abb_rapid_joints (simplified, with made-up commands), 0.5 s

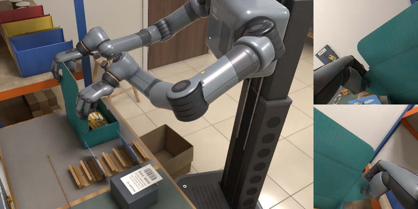R joints 31 37 -36 94 13 -51 49, 707 -159 987, 32 11 -94, 94 5 33, 4, tips 16 34 123, 24 54 125, 6 54 125, -14 59 121. L joints 64 40 -85 103 17 -96 121, 622 84 985, 33 12 -94, -76 -55 -33, 0, tips 16 -38 123, 24 -53 124, 6 -57 124, -13 -40 65. Torso joints 725. Base. Camera 567 981 1677, -18 -78 -60, -98 20 3
T_ROB_R: MoveAbsJ [30.7,36.6,-35.9,94.4,12.8,-50.5,48.8], v10, fine, tool0;
T_ROB_R: g_MoveTo 3.7;
T_ROB_R: Set_thumb [16.5,33.8,123.2];
T_ROB_R: Set_index [24.1,53.9,124.7];
T_ROB_R: Set_middle [5.6,54.2,125.1];
T_ROB_R: Set_ring [-13.6,58.7,120.9];
T_ROB_L: MoveAbsJ [64.4,40.1,-85.0,103.4,16.7,-96.5,121.0], v10, fine, tool0;
T_ROB_L: g_MoveTo 0.1;
T_ROB_L: Set_thumb [16.3,-38.1,122.8];
T_ROB_L: Set_index [24.0,-52.6,123.6];
T_ROB_L: Set_middle [5.6,-56.7,123.9];
T_ROB_L: Set_ring [-13.2,-40.3,64.6];
Set_torso [724.7];
Set_base [0.0,0.0,0.0];

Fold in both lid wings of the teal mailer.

T_ROB_R: MoveAbsJ [24.6,32.3,-29.6,99.3,11.1,-56.9,63.5], v60, fine, tool0;
T_ROB_R: g_MoveTo 0.5;
T_ROB_R: Set_thumb [18.5,49.5,118.1];
T_ROB_R: Set_index [23.9,47.0,121.4];
T_ROB_R: Set_middle [5.6,48.0,122.1];
T_ROB_R: Set_ring [-13.7,56.6,120.0];
T_ROB_L: MoveAbsJ [57.7,37.6,-79.0,105.6,13.7,-101.3,138.4], v60, fine, tool0;
T_ROB_L: g_MoveTo 0.2;
T_ROB_L: Set_thumb [18.7,-51.9,118.5];
T_ROB_L: Set_index [23.0,-46.1,121.1];
T_ROB_L: Set_middle [5.6,-49.6,121.1];
T_ROB_L: Set_ring [-13.2,-40.3,58.9];
